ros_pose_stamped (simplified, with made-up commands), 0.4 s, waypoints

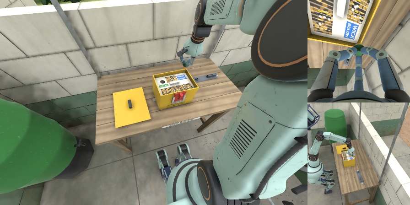R 501 -122 225, 22 -6 -97, 96 -16 23, 11, tips 0 -14 146, 12 7 147, -12 7 146. Base. Camera 51 193 602, 52 -14 -84, -25 -97 0
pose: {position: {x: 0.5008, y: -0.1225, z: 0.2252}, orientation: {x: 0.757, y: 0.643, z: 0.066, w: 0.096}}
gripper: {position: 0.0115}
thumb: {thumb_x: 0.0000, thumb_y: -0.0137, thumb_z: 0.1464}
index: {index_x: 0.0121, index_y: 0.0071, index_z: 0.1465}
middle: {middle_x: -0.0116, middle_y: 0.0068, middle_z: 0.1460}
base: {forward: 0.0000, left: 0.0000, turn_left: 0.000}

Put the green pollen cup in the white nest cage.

pose: {position: {x: 0.4852, y: -0.0227, z: 0.2130}, orientation: {x: 0.763, y: 0.646, z: 0.019, w: 0.019}}
gripper: {position: 0.0002}
thumb: {thumb_x: 0.0000, thumb_y: 0.0007, thumb_z: 0.1390}
index: {index_x: -0.0069, index_y: -0.0046, index_z: 0.1346}
middle: {middle_x: 0.0060, middle_y: -0.0031, middle_z: 0.1344}
base: {forward: -0.0007, left: -0.0006, turn_left: 0.000}
